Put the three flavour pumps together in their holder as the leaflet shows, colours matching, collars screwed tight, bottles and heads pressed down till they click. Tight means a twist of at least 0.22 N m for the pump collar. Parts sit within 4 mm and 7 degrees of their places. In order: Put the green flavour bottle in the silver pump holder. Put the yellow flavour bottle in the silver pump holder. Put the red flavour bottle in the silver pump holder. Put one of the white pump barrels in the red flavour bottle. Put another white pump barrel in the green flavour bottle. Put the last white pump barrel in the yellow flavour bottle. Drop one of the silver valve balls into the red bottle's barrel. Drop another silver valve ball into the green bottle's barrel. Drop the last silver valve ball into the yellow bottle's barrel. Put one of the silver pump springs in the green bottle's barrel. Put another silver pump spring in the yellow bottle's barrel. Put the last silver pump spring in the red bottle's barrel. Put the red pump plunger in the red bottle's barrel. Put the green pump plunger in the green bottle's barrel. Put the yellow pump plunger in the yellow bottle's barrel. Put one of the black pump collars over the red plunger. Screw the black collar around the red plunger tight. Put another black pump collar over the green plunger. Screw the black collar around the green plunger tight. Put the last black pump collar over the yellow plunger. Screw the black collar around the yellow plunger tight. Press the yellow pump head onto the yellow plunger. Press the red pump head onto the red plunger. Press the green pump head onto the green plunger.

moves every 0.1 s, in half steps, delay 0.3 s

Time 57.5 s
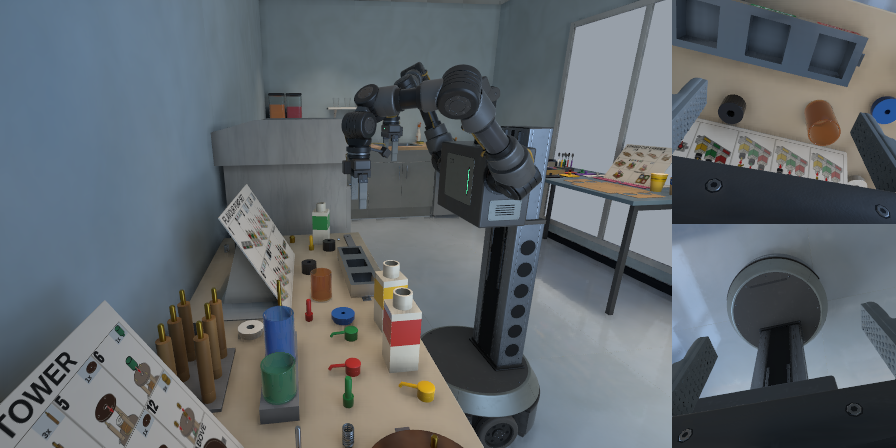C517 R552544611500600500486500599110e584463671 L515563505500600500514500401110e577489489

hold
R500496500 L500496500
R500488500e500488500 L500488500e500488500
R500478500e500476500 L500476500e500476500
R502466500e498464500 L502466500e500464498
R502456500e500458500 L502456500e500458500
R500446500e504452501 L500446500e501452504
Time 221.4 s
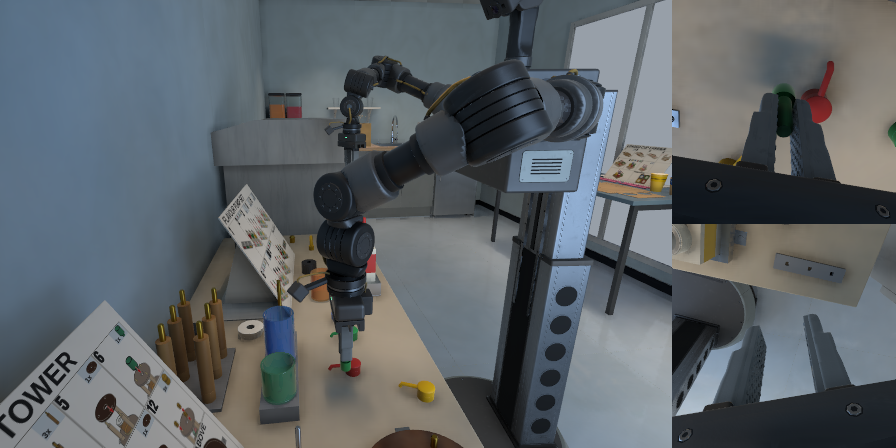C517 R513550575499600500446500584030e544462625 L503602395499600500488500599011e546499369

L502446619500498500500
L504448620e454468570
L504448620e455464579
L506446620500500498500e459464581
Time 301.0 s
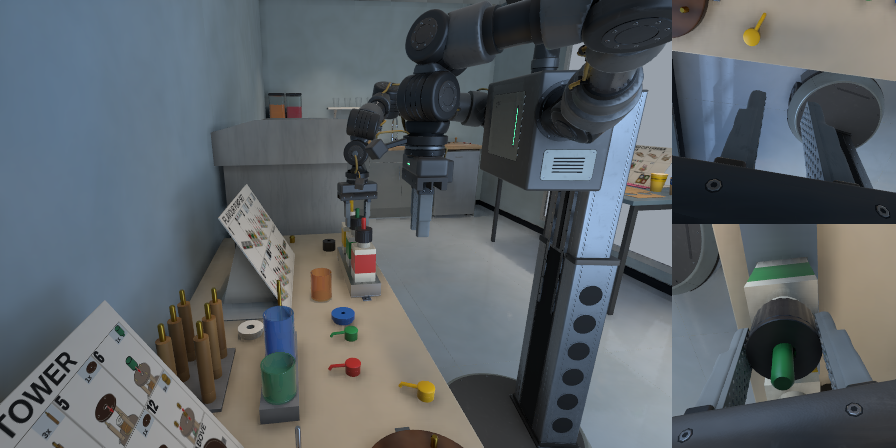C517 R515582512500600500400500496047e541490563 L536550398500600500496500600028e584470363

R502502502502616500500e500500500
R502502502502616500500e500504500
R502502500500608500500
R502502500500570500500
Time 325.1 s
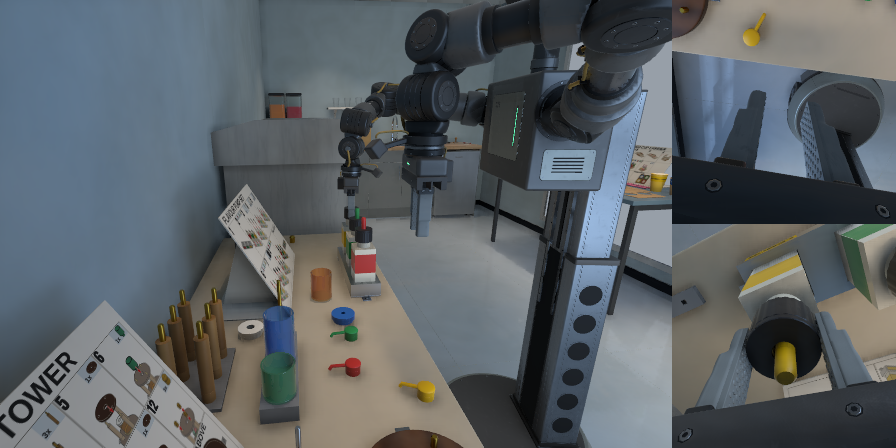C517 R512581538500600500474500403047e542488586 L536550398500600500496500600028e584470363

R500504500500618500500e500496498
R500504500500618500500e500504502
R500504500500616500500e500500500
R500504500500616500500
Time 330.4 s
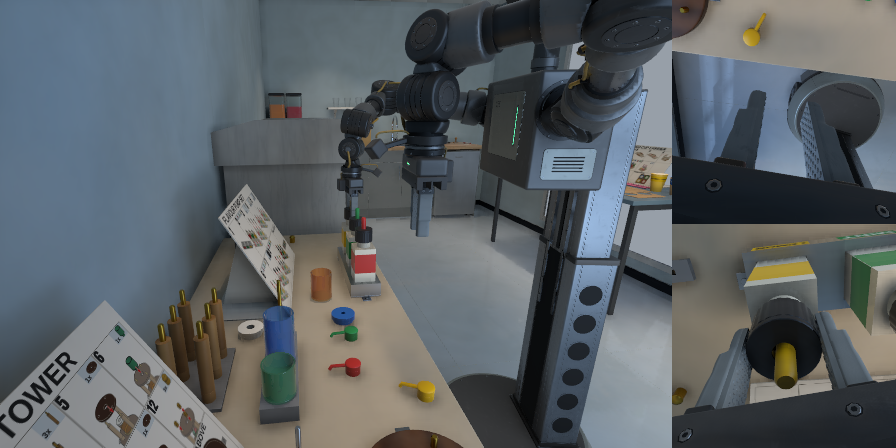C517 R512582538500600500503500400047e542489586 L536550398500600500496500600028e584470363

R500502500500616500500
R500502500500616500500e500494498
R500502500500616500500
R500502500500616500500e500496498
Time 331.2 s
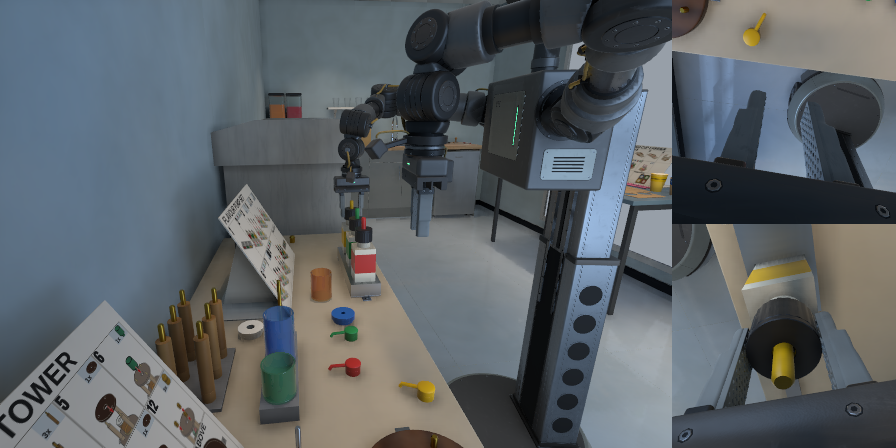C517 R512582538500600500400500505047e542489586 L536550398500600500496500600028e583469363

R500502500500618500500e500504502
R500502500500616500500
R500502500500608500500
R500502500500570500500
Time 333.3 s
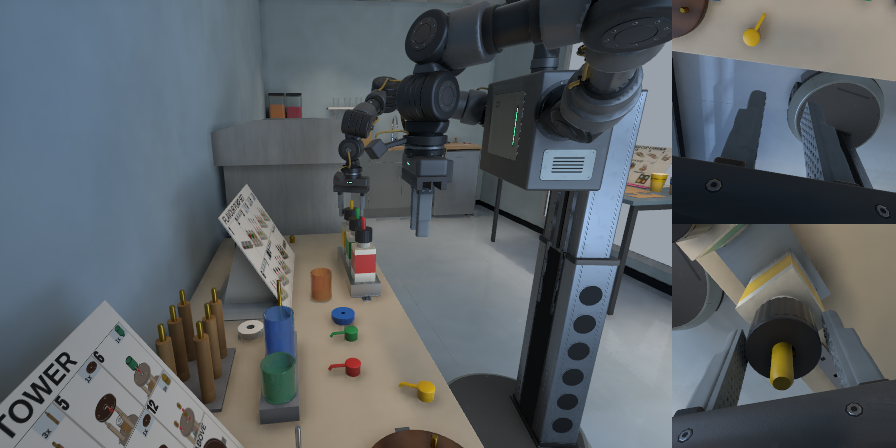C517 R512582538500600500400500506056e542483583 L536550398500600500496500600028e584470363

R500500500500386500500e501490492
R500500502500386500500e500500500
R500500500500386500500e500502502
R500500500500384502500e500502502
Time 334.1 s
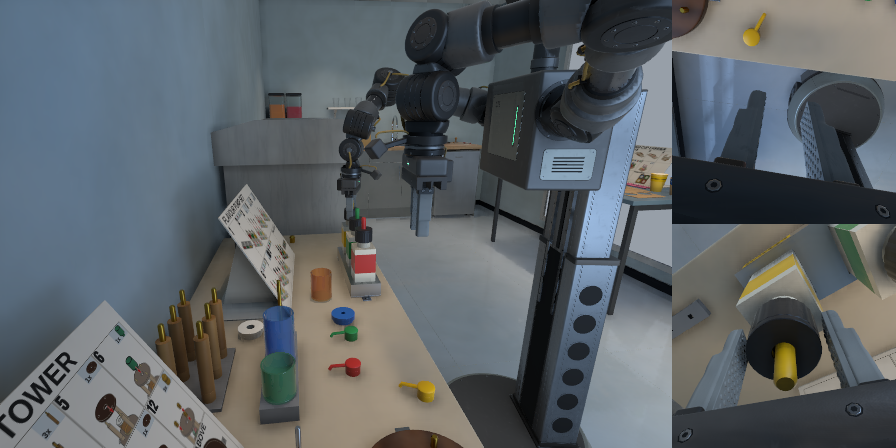C517 R512582538500600500501500400056e543479581 L536550398500600500496500600028e584470363

R500500500500386500500e499504504
R500500500500384500500e500500500
R500500500500392500483e500504502
R500500500500430500500
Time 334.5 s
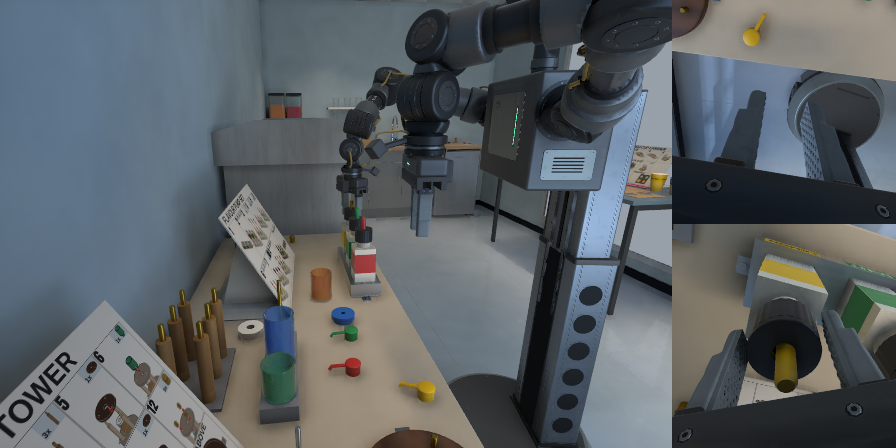C517 R512582538500600500574500433056e543479581 L536550398500600500496500600028e584470363

R500500500500472500500
hold
R500500500500508500500
R500500500500546500491
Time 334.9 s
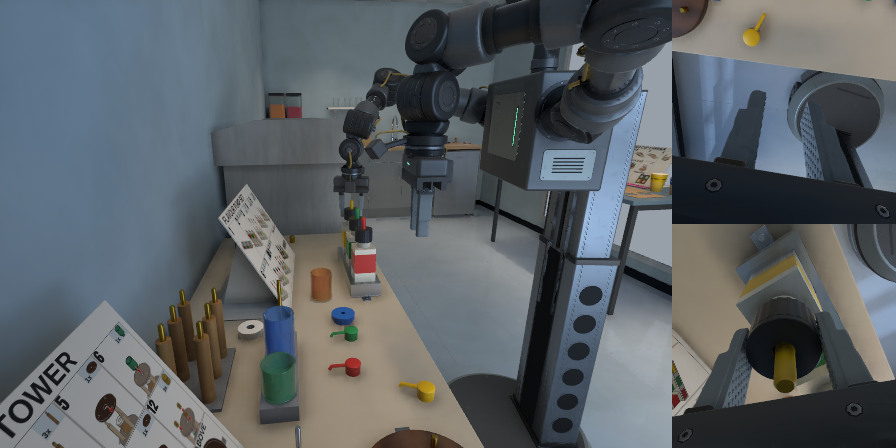C517 R512582538500600500599500488047e543479581 L536550398500600500496500600028e584470363

R500502500500588500500
R500502500500612500500
R500502500500614500500
R500502500500616500500
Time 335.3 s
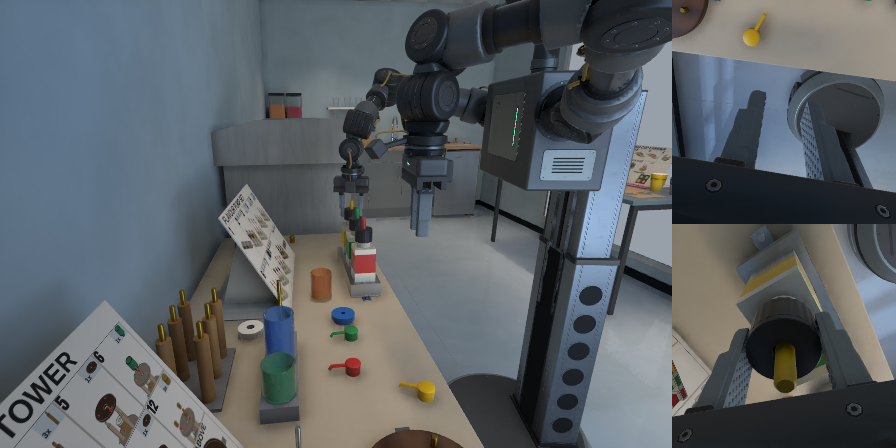C517 R512582538500600500595500468047e543481582 L536550398500600500496500600028e584470363

R500502500500616500500
R500502500500616500500
R500502500500616500500e499520510
R502502500500616500500e499508504
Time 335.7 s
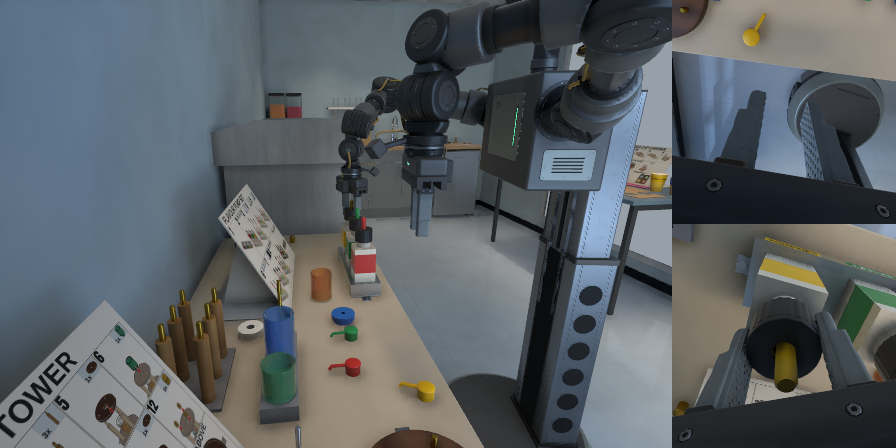C517 R512582538500600500541500409047e542487585 L536550398500600500496500600028e584470363

R500502500500616500500e500504502
R500502500500616500500e500500500
R500502500500618500500e500504502
R500502500500618500500e500496498
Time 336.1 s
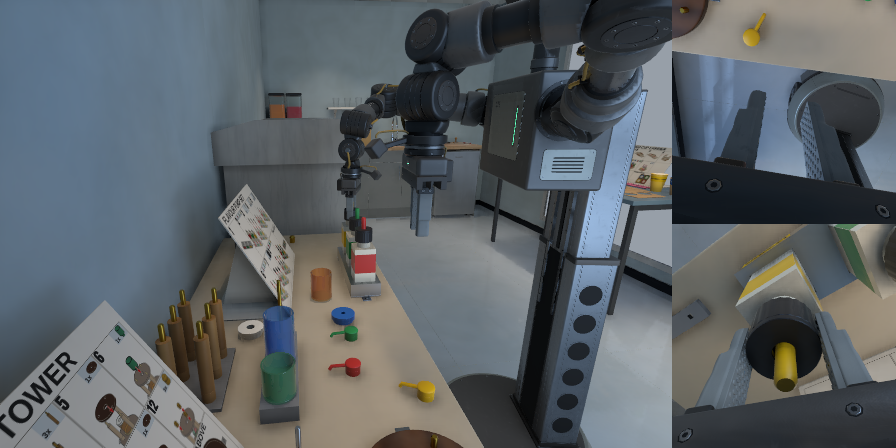C517 R512582538500600500461500408047e542490586 L536550398500600500496500600028e584470363

R500502500500616500500
R500502500500616500500e500498500
R500502500500616500500e500502502
R500502500500616500500e500494498
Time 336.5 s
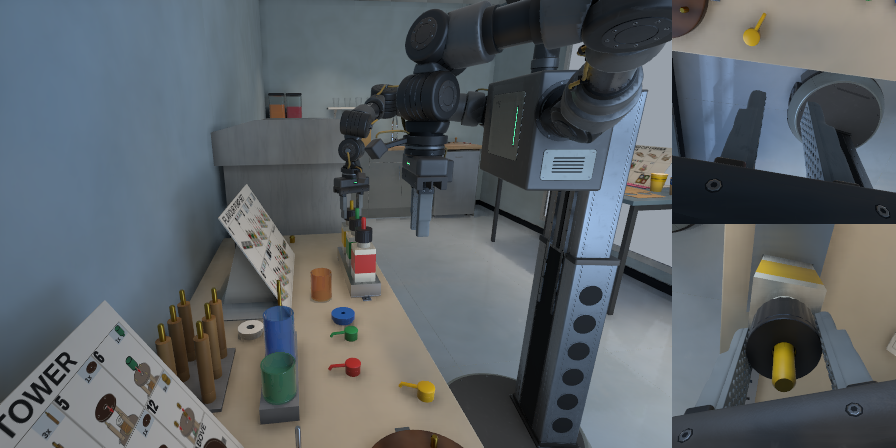C517 R512582538500600500405500467047e542490586 L536550398500600500496500600028e584470363

R500502500500616500500
R500502500500616500500e500498500
R500502500498618500500
R500502500500616500500e499510504
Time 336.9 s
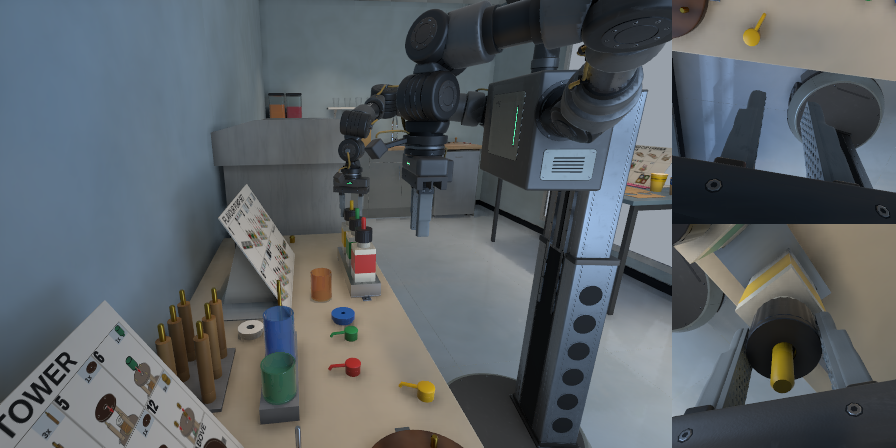C517 R512582538500600500412500547047e542490586 L536550398500600500496500600028e584470363

R500502500500608500500
R500502500500570500500
hold
hold
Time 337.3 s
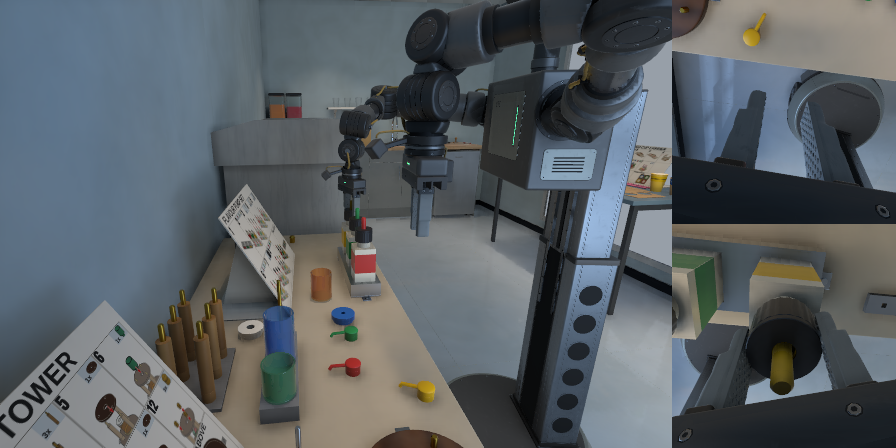C517 R512583538500600500474500597047e541492586 L536550398500600500496500600028e584470363

hold
R500502500500506500500e500496500
R500502500500510500500e500492498
R500502500500508500500e500492498
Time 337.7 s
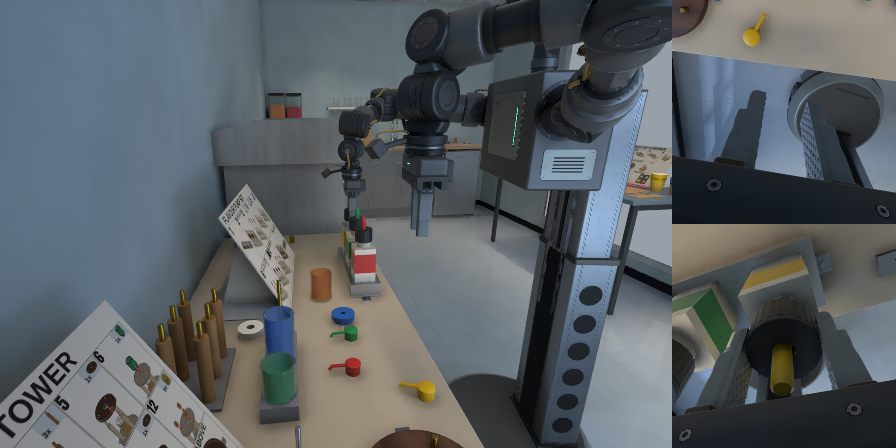C517 R512583538500600500496500600047e541493587 L536550398500600500496500600028e584470363

hold
hold
hold
R500502500500506500500
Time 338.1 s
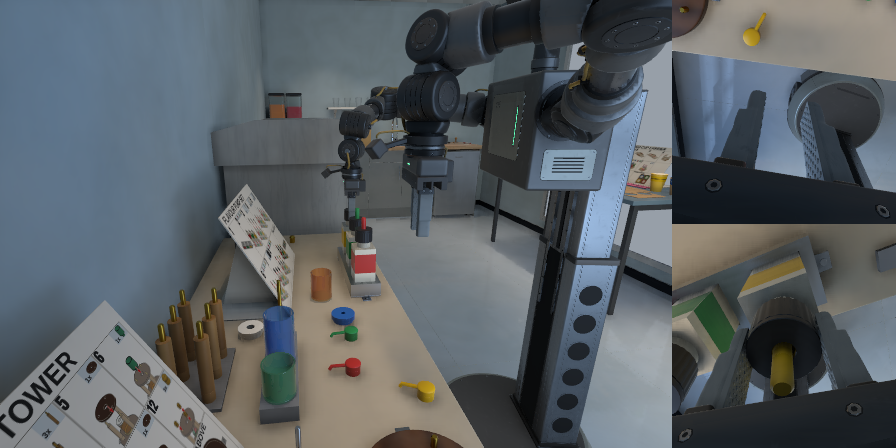C517 R512583538500600500501500600047e541492586 L536550398500600500496500600028e584470363

R500502500500510500500
R500502500500508500500
hold
hold
R500500500500500500510
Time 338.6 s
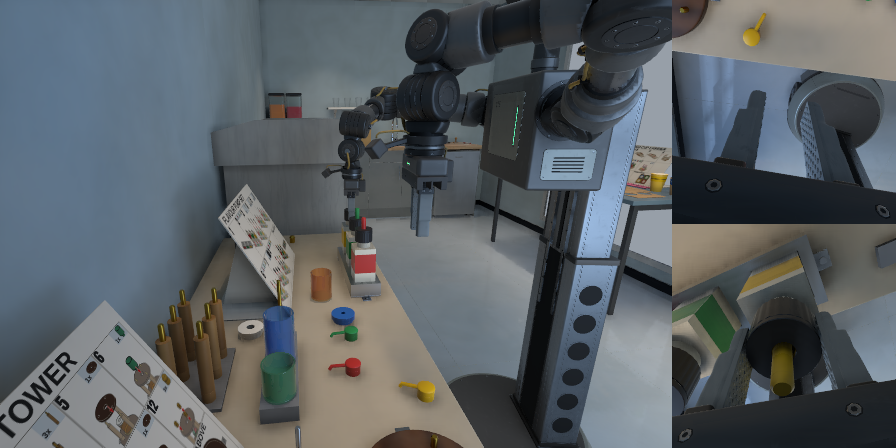C517 R512583538500600500506500600047e541492586 L536550398500600500496500600028e584470363

R500500500500494500509
R500500500500462500500
R500498500500426500500
R500498500500406500500
R502498500500408500483e502478498
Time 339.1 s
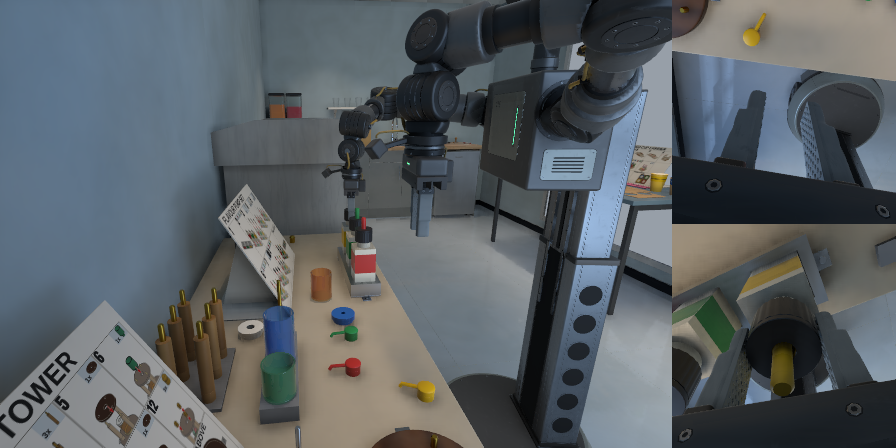C517 R512583538500600500502500600056e541492586 L536550398500600500496500600028e584470363

R502500500500442500500
R500500500500478500500
hold
hold
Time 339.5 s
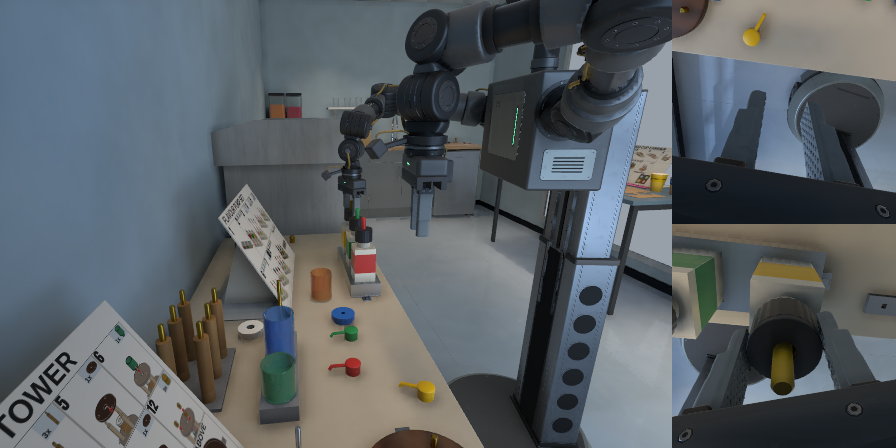C517 R512583538500600500444500583047e542488585 L536550398500600500496500600028e584470363

R500500500500506500500
R500500500500510500500
R500502500500510500500
hold
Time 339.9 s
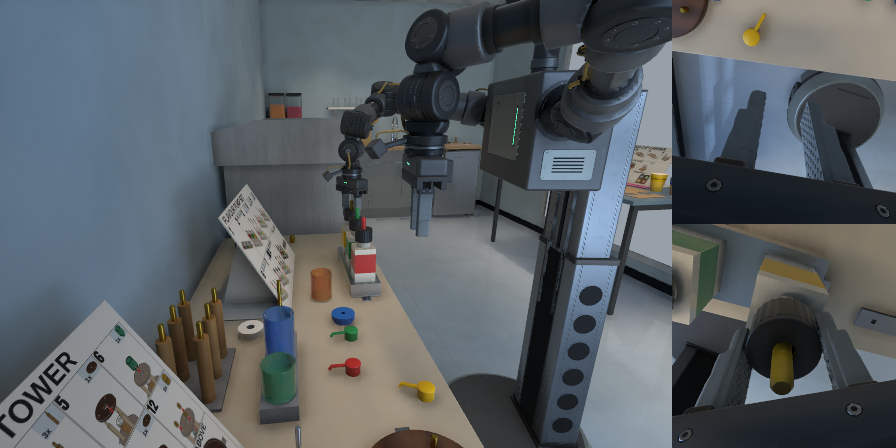C517 R512583538500600500441500581047e542488585 L536550398500600500496500600028e584470363

hold
R500502500500506500500
R500502500500510500500
R500502500500508500500
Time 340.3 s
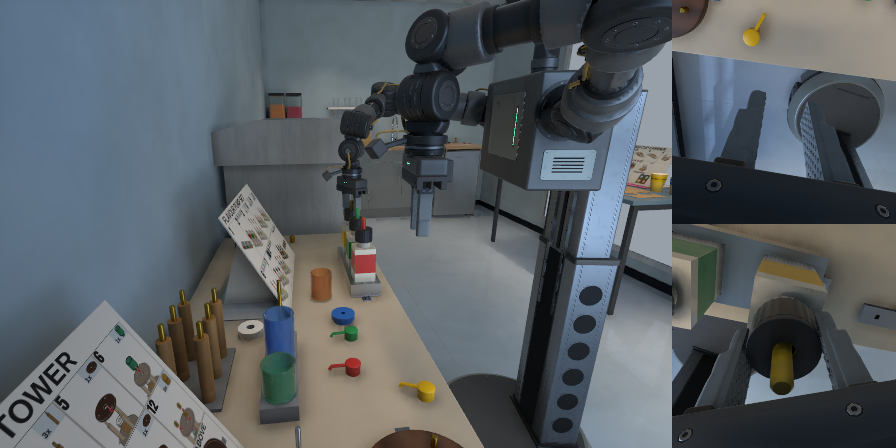C517 R512583538500600500445500584047e542489585 L536550398500600500496500600028e584470363

hold
hold
R500502500500506500500
R500502500500512500500
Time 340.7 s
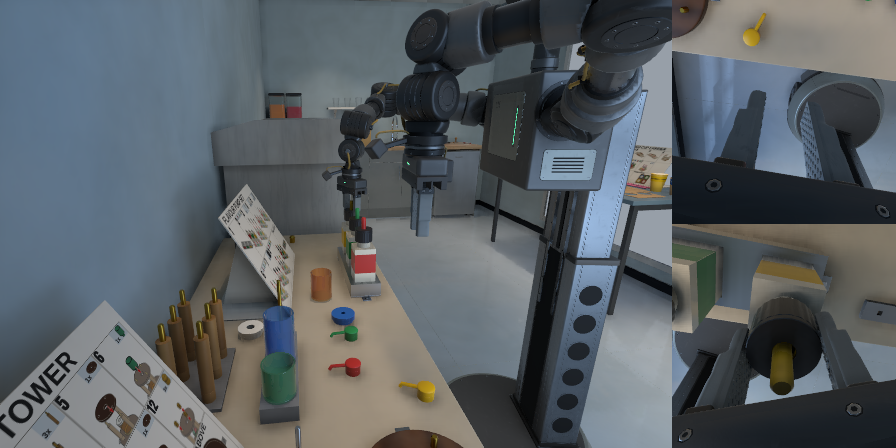C517 R512583538500600500449500586047e542489585 L536550398500600500496500600028e584470363

hold
hold
hold
R500500500500506500500
R500500500500512500500
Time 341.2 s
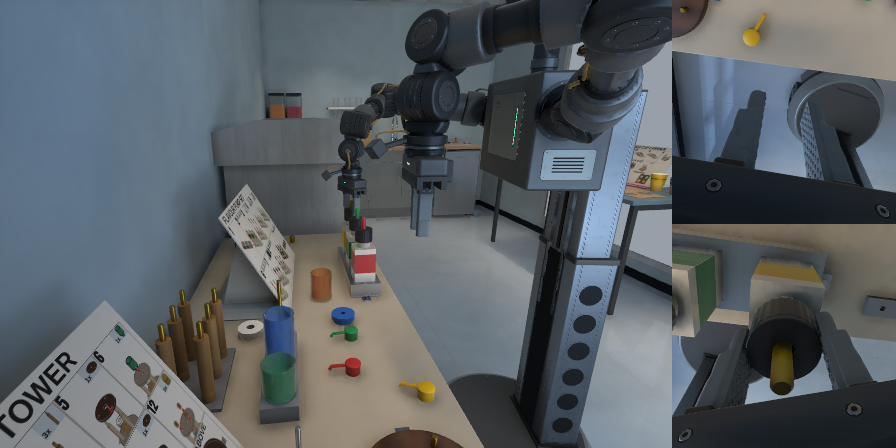C517 R512583538500600500454500589047e542489586 L536550398500600500496500600028e584470363

hold
hold
hold
R500500500500506500500
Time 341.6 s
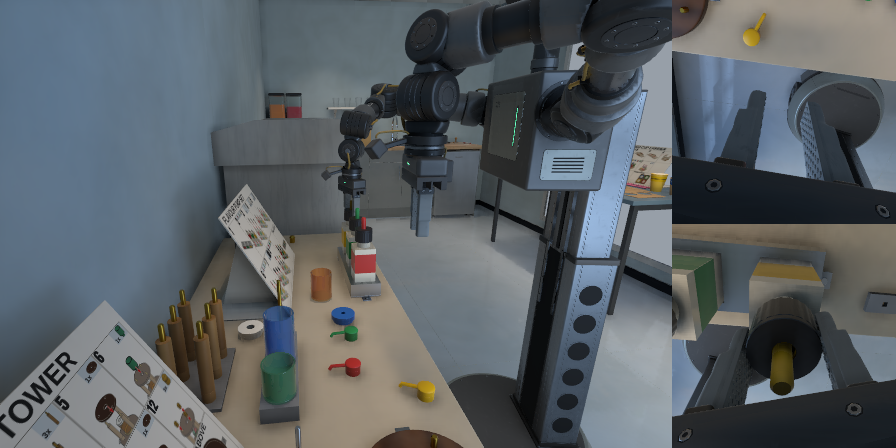C517 R512583538500600500458500591047e542490586 L536550398500600500496500600028e584470363

R500500500500512500500
hold
hold
hold
R500500500500506500500
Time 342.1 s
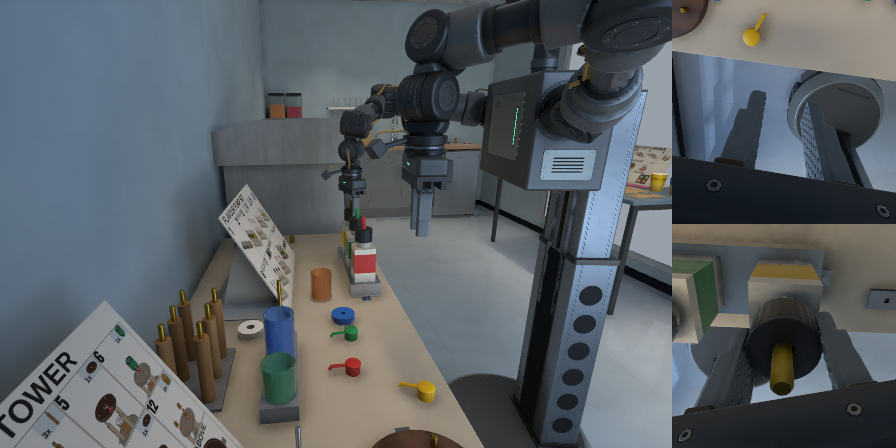C517 R512583538500600500463500593047e542490586 L536550398500600500496500600028e584470363

R500500500500512500500
hold
hold
hold
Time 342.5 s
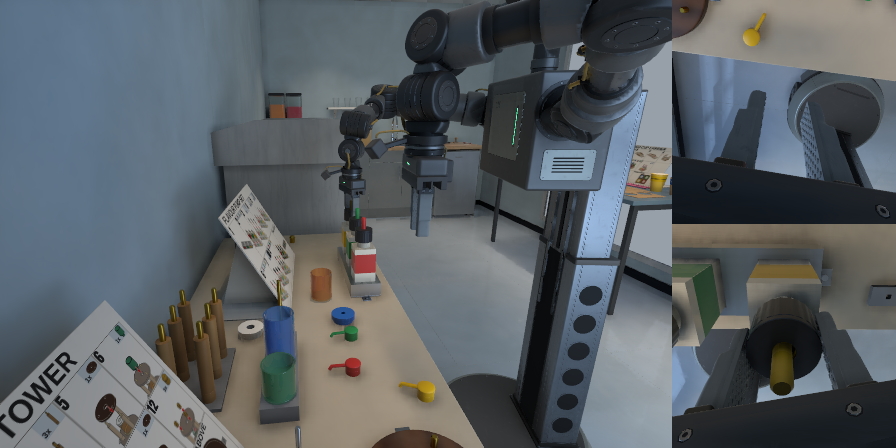C517 R512583538500600500467500594047e542491586 L536550398500600500496500600028e584470363

R500500500500506500500
R500500500500512500500e500494498
hold
hold
hold
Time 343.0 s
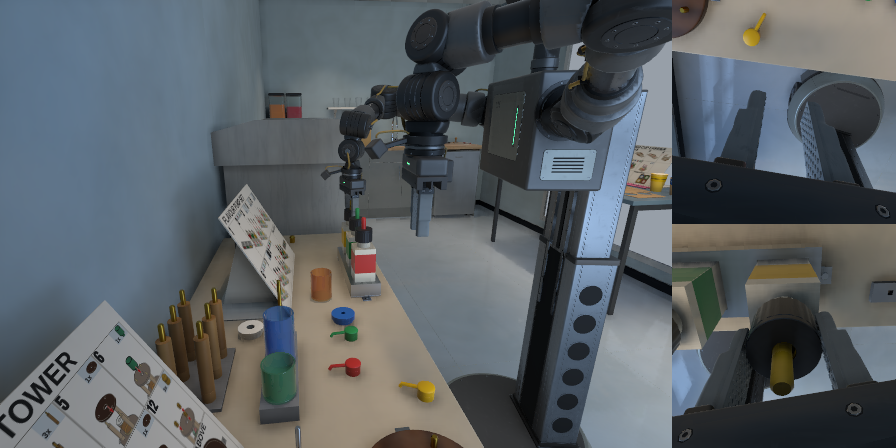C517 R512583538500600500471500596047e542490586 L536550398500600500496500600028e584470363

R500500500500506500500
R500500500500512500500
hold
hold
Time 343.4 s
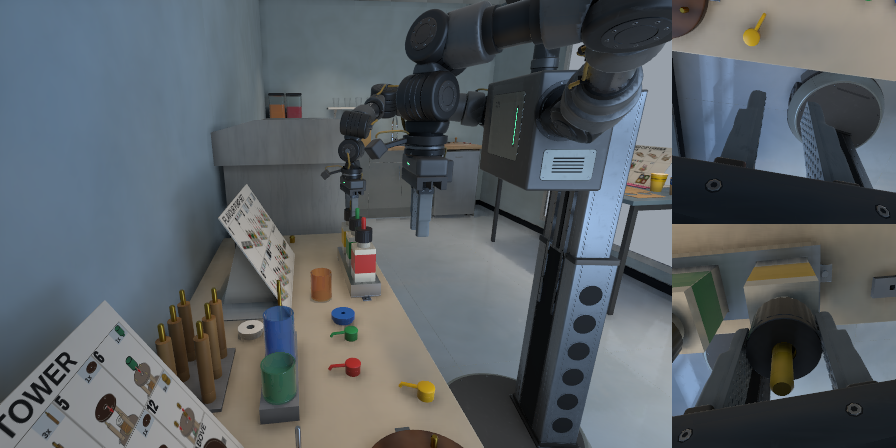C517 R512583538500600500474500597047e542490586 L536550398500600500496500600028e584470363

hold
R500500500500506500500
R500500500500512500500
hold
hold
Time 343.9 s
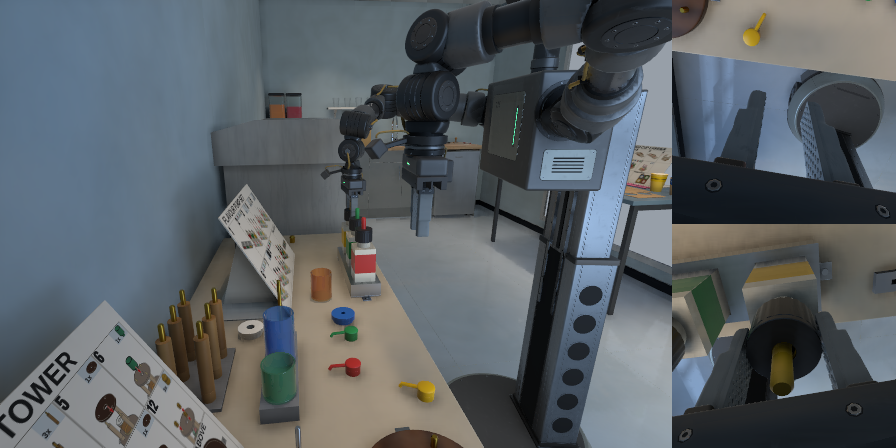C517 R512583538500600500478500598047e542490586 L536550398500600500496500600028e584470363

hold
R500500500500508500500
R500500500500512500500
hold
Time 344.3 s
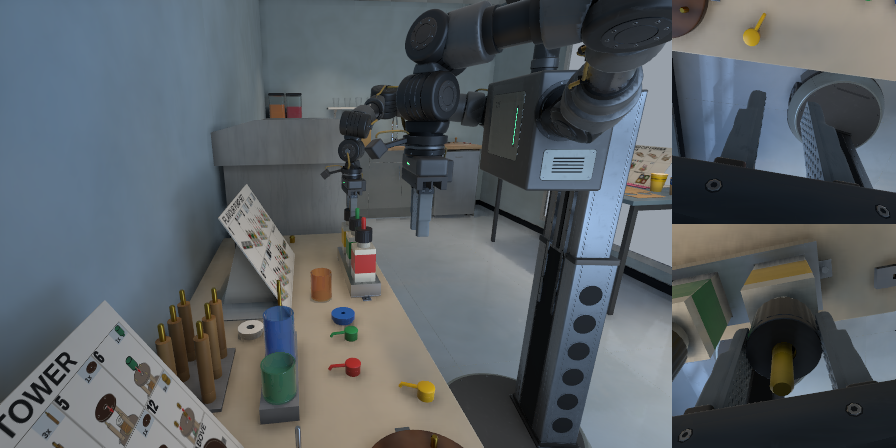C517 R512583538500600500483500599047e542491586 L536550398500600500496500600028e584470363

R500500500500504500500
hold
hold
R500500500500510500500
